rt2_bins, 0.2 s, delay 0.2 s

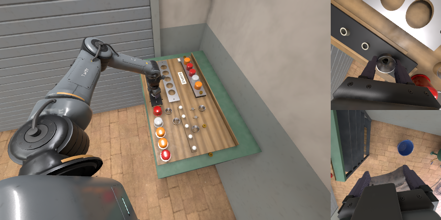R 362 -336 267, 0 0 -100, 0 -100 0, 94. L 453 567 58, 7 17 -98, 2 -98 -17, 49. Base. Head 55 61. Camera 197 54 830, 27 40 -87, 82 -57 0

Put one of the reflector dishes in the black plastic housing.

0 128 128 128 128 128 128 0 129 130 126 127 129 128 133 128 128 128 128 128
